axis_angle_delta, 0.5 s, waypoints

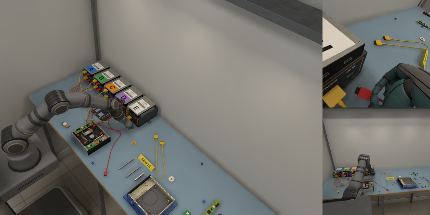R 599 -144 28, 29 27 -92, 11 -96 -25, 0, tips 13 32 91, 16 42 92, 6 37 54. Base. Camera -49 -870 1203, 55 43 -72, 69 -72 10

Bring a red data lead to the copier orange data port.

position: -2.4 -1.8 -2.1; rotation: -0.73 -0.63 0.27 19.5; gripper: 0.0; thumb: 0.2 0.4 -0.2; index: 0.1 -0.5 -0.3; middle: 0.0 0.0 0.0
base: 0.0 0.0 0.0
